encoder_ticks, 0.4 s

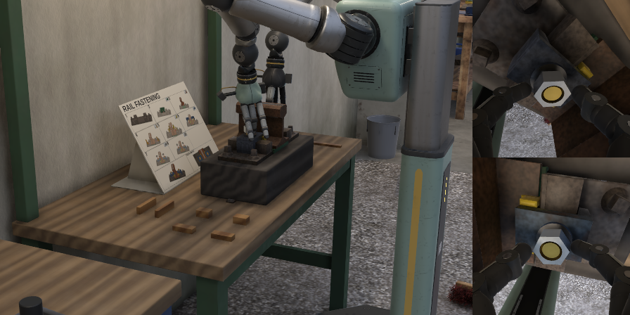R joints 115 32 -119 128 -56 8 -98, 407 -86 205, -1 17 -99, 20 -97 -17, 39, tips 0 -29 144, 23 95 136, 0 27 146, -23 93 136. L joints 116 33 -121 129 -54 6 -48, 406 91 203, 1 -19 -98, 64 -76 15, 40, tips 0 30 145, 23 -94 136, 0 -28 146, -23 -94 136. Torso joints 731. Base. Camera -433 2006 752, 40 -87 -30, -91 -42 0
3355,2412,699,3501,1413,2136,934,39,0,-29,144,23,95,136,0,27,146,-23,93,136,3370,2425,674,3517,1437,2119,1506,40,0,30,145,23,-94,136,0,-28,146,-23,-94,136,731,0,0,2048

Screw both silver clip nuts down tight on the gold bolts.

3390,2395,657,3502,1454,2143,366,31,0,-25,144,23,102,130,0,23,146,-23,102,130,3340,2437,715,3514,1398,2115,2076,31,0,25,145,23,-102,129,0,-23,147,-23,-102,130,730,0,0,2048
